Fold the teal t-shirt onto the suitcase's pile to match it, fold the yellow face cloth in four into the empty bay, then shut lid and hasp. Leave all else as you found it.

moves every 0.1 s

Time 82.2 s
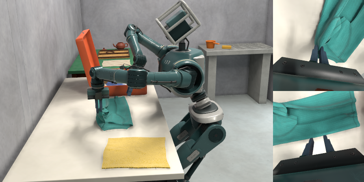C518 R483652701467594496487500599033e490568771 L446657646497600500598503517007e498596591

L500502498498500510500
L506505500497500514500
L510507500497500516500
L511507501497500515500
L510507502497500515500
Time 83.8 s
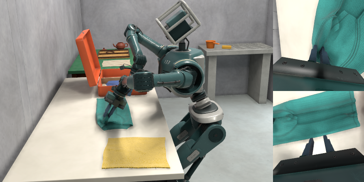C518 R483652701467594496487500599033e490568771 L455664647448585491584553514016e505597583

R499500493 L509496501501499497515
R499500492 L511493501502498495500
R500500493 L512491501503495492500
R500500494 L508489500505491491500
R499500494 L504489498507488491503
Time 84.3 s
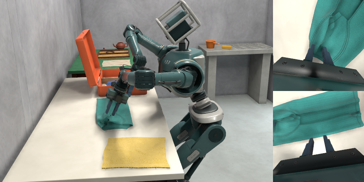C518 R483652697466594496487500599033e488568767 L460660648460591492588541526030e506595582

R499501494 L503490497507486491500
R499501495 L503490497507485491500
R499500495 L503492497507485491500
R500500494 L503494496507486492500
R500501493 L502496495506485493500
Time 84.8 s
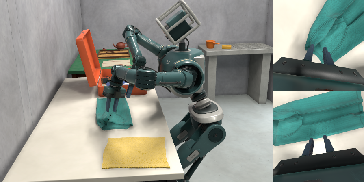C518 R483652694466594496487500599033e487569763 L461655645478597496581521555030e508594581

R500501492 L501497496504483495503e500496501
R500501491 L500498496502482496500
R500501490 L499498496502482496500
R500501489 L499498496502483496500
R500500488 L498498495502483497500
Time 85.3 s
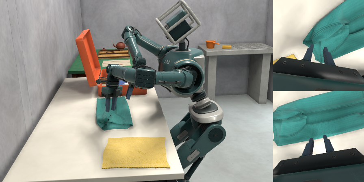C518 R483653688466594496487500599033e486569758 L461654643488599495559511580033e507593582

R500500488499499501500 L497499495502482497500
R501501487 L497499495502482496500
R501501486500500500500 L496499496502483496500
R500501486e501499485 L496499496502483496500
R500501485 L495499495502482497500
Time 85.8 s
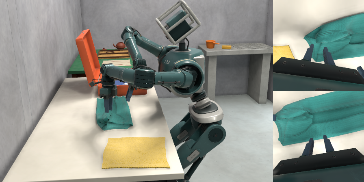C518 R483653681466594495486500599033e486569751 L459653641497600496529505595033e506594582

R501501484 L494499495502482497500
R501501483 L494499495502482496500
R501501482 L494500495502482496500e498497503
R501500483 L494500495501484497500
R501500485 L493499496501486497500
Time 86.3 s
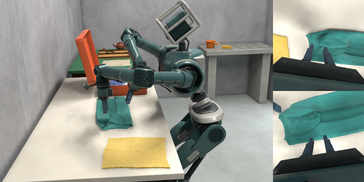C518 R483653671466594495486500599033e486571742 L455653638505600499497501600033e505593583

R500501488 L495500497501489498500
R500501491 L496500498501492499500
R501500495 L498500498501495499500
hold
L500500500
hold
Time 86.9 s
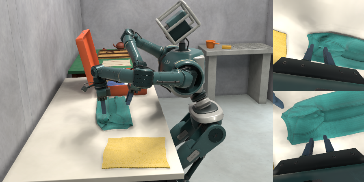C518 R483654668466594495486500599033e486572738 L454653637507600501486500599033e505594584

R500500499
R501500491 L500500498
R503501482 L499501495
R504502473500500499500 L499503493500500499500
R504503469 L500505492
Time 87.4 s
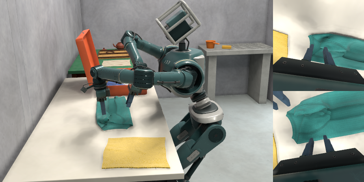C518 R484654659467594495487500599033e487573731 L454654635508600501486500599033e505594583

R504504468500500499500 L500508492500500499500
R504505472500500499500 L499509494500500499500
R502503483e500511487 L499505497
Re493514500 L500501499
R500500500499499500497e491516504
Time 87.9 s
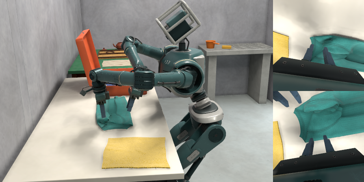C518 R485656649468595495486500599032e487580721 L453657633509600501486500599033e506596582

R501503493500500499497e496514496 L500504499
R502506482e502513485 L500508497500500499500
R502510477e506511480 L500512497
R501513478 L500515498
R500516483e503519484 L500515499
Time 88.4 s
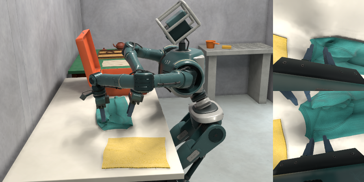C518 R486661639469595496487500599030e488587714 L453662632510600501486500599033e505598582

R500518486500499499500e494542491 L500515499
R499518489e489570498 L500515500
R498517493e495577499 L500512500e500502500
R498513498e501551500 L500509500e500502500
R499507499e502520500 Le500502500
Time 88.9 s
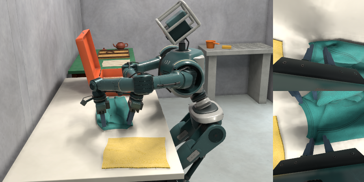C518 R486669635470595495486500599030e486617711 L454669631510600501486500599033e505600582

L500501500
R500500500
hold
R500500501500501500500 L500501500
R499502501 L500502500
R499503500 L500503500
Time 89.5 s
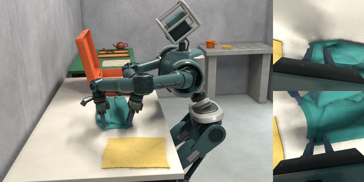C518 R485669635469595495486500599030e486618711 L453669632510600501486500599033e505601582

R499503500 L500504500
R499503500 L501504500500500500497
R499503500 L501504500
R499503499 L500503500
R499503499 L500503500
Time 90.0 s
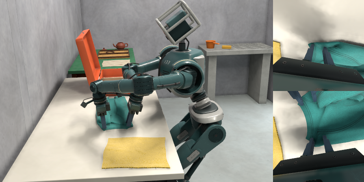C518 R485671635469595495486500599030e486619711 L454671632510600501486500599030e505601582

R500502500 L500504500
L500504500
R499502500 L501505500
R499503500
hold
L500504499
R499503500
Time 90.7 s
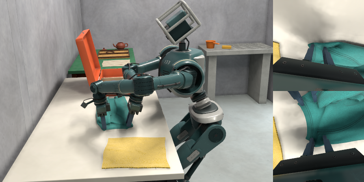C518 R485671635469595496486500599030e486619711 L454672632509600502486500599030e505602582

hold
hold
R499503500500500500496 L501504500500500499496
hold
R499503501500500500495 L500504500499500499492
L500504500
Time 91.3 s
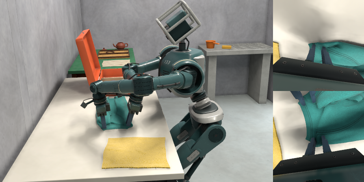C518 R484671635469595496486500599022e486619711 L454672632510599502486500599021e505602582

R500503501499500500495 L500504500499500500496
L500505500
R499503501500500499496 L501504500499500499495
L501504500
R499503501500500500496 L500505500500500500496
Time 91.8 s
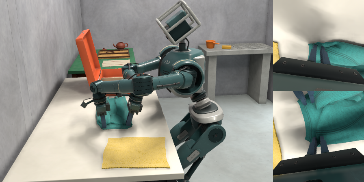C518 R484671636469595496486500599010e485619712 L454672633510600502486500599010e504602583

hold
R499504501500500500497 L500504500499500499497
L500504501499500499500
R500503501 L500504501500500500495
R500503502 L500504501500500500500
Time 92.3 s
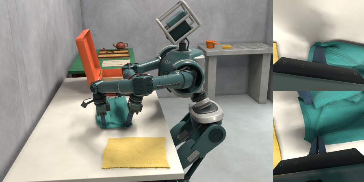C518 R484671637469595496486500599004e485619713 L454672633509600502486500599000e504602583

R499504502
L500504500
R499503501
hold
L500505500
R499504501
L500504500
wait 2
L500504499500500499511
L500504497500500499530
L501503496
